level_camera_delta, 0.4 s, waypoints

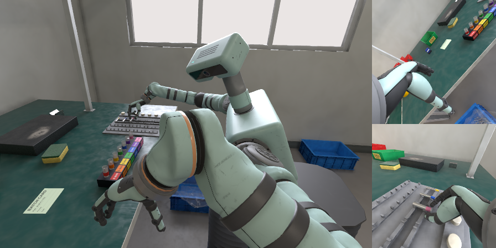R -291 469 1035, -6 77 -64, -99 1 10, 9, tips 13 24 104, 13 55 106, 5 36 62. L -87 300 236, 0 100 0, 98 0 -20, 81, tips 13 10 103, 18 -89 104, 3 -90 105. Base. Camera 494, 1 44 90, 100 -1 0

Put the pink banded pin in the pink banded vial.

R500499500501500501493t500504500i500494500m500500500 L500500499500500500500 B501500499
